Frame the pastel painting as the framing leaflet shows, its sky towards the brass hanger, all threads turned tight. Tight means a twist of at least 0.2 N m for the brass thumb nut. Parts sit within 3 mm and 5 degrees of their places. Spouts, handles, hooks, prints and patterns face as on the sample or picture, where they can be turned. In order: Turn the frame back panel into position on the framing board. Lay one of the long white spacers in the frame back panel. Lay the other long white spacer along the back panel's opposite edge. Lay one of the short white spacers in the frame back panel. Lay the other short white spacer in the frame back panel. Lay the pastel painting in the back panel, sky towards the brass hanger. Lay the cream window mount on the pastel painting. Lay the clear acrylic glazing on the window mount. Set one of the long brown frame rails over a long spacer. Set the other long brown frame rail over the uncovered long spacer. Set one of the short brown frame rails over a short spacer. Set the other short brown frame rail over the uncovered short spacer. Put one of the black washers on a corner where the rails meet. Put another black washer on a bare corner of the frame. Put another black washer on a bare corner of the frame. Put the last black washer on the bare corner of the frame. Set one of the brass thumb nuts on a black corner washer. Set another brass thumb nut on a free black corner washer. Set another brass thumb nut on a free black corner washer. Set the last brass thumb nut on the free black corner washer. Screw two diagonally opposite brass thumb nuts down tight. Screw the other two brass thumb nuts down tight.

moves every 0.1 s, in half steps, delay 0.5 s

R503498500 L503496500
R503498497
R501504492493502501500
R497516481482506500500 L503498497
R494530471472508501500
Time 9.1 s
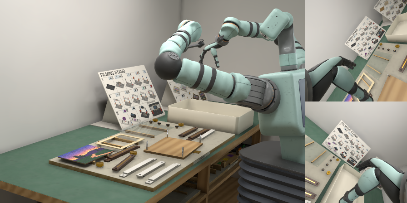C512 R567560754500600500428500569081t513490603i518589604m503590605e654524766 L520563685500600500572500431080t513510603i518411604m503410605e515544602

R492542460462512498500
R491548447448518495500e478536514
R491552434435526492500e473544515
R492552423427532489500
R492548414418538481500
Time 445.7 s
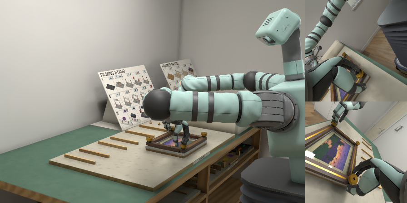C512 R526625709500600500423500436032t512517604i520561605m505562606e614573726 L530622643500600501436501423033t513483604i520438606m505437606e507567555

Rt503529488i497485494m499488494
Rt504533485i498483494m499485494
Ri498482493m499484493 Lm500498501
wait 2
Rm500486494
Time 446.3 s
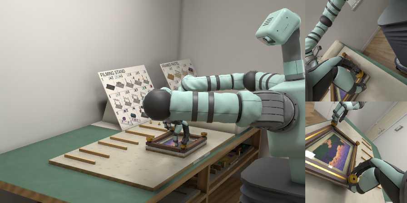C512 R526625709500600500423500436021t513522605i520555605m506556605e614573726 L530622643500600501436501423033t513483604i520438605m505437605e507567555

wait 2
R502498499500512500500
R502498499500524500500
R500498497500526500500
R500498497500526500500 Lm500499502
R500498500500526500500t504524491i496487496m499489496
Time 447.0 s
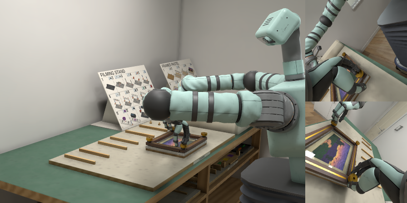C512 R526625710500600500423500436018t514524604i522554605m505555604e614573726 L530622643500600501436501423033t513483604i520438605m505438605e507567555

R500498500500528500500t504521492i496489496m499490496 Li500494501
R500498500500528500500t506521492
R498500501500528500500t507523491i497487496m500489495
R498500501501528502500t509527489i497486495m500487494
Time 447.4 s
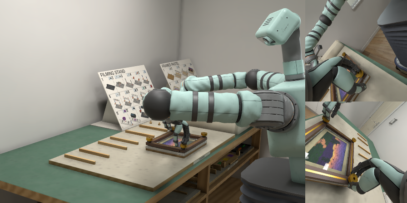C512 R526625709500600500414500449018t511524604i522554605m506555605e616571727 L530622643500600501436501423033t513483604i520438605m505438605e507567555

R500498503501528502500t510531486i496484494m499485493
R500498503500534500500t512532486i496484494 Li501494502
R500500503500536500500m499484493
R500500500500524500500t514531486i497482493
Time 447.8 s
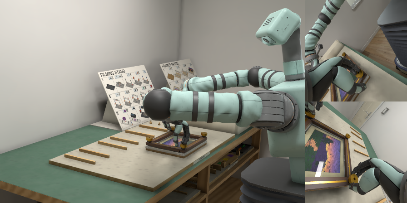C512 R526625709500600500405500468018t508524604i521554605m505555605e618568727 L530622643500600502436501423033t513483604i520438605m505438605e507567555

Rt514530486m501488495
Rt514529487m500489495 Li501493500m500498501
Rt515528487i496483493
R500498497t512521493i497487496m499492497
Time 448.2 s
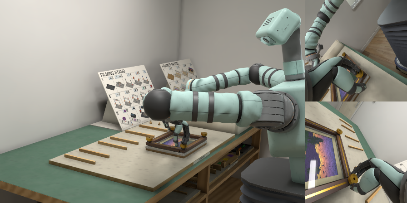C512 R526625709500600500400500491016t506525603i520554605m504553604e619565728 L530622643500600502436501423033t513483604i520438606m505438606e507567555

Rt504507498i499495499m500497499 L500516497
Rt499500500i501500500m501500500 Lm500497501
R500496497t500499500i500501500m501501500
Rt501499500i500502500m500502500 L502514499
Rt501498500i500502500m500502500 L502508499
R502494499t502494500i500505500m500505500 L503500500
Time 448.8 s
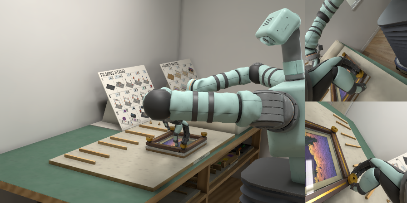C512 R526625710499600500400499498016t507525603i521555605m505553604e619564728 L530622644500600501436501423032t513483604i520438605m506438605e507567555

R502478499t505493501i499506500m500508500 L510492505
R503464500500496500500t506494501m500505501 L515484511
R508472503500474500500t505498501i499502500 L519484516i499503500m500501500
R515488505500448497500 L520488514500500500500i499505499m500502499
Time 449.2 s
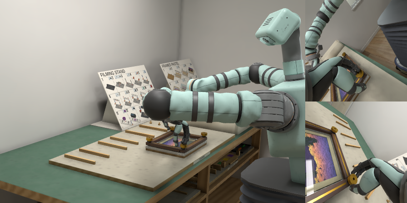C512 R526625709500600500400500498021t505522603i521556606m506556605e619564727 L530622643500600501436501423033t513483604i520438605m506438605e507567555

R516498510500436497500 L512494508i499505499
R513500510500434500500 Li500503499
R511500507498440501500t501500500
R510498505498452501500 Li500501500
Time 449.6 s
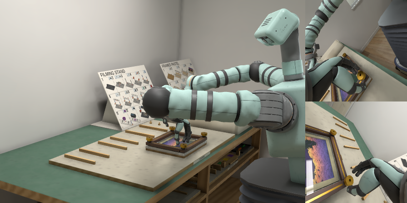C512 R526620710500600500400500494034t510516604i520562606m506563605e620562728 L532620645500600500436500423037t513483604i521432606m506436606e507565557

R507498502500474500500
R504498499500492500500
hold
L502498499
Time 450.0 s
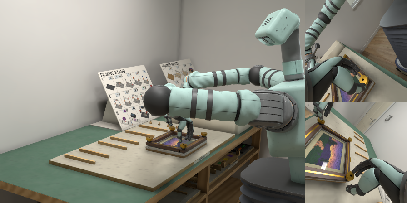C512 R529620712500600500414501450033t512516605i520562606m506562606e621566728 L534619647500600500436500423033t513483604i520437605m506438605e508564559

hold
hold
hold
hold
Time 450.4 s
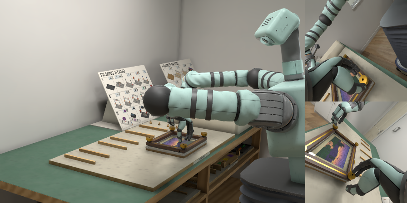C512 R530620713500600500423500436033t513516605i520562606m506562606e619570727 L534619647500600500436500423033t513483604i520438605m506438605e508564559

R503496497
R505496496
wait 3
R500504497 L502504499
R500510497 L500512500
R500512497 L500516500
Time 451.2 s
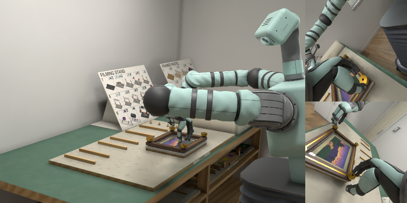C512 R530620713500600500423500436033t513516605i520562606m506562606e619569728 L534619647500600500436500423033t513483604i520438605m506438605e508564559

R500510497 L500518497e501508507
R502512499502500499500 L500516497
R503514500i500501500m500501500 L500512500
R503516500
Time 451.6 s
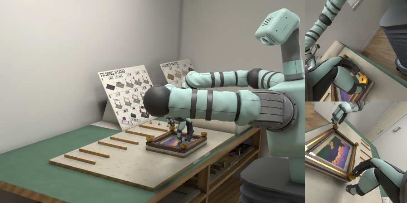C512 R530621713500600500423500436033t513516605i520562606m506562606e619570728 L534620647500600500436500423033t513483604i520438605m506438605e508565560

Rm500502500
hold
Ri500502501m500503501
Ri500503501
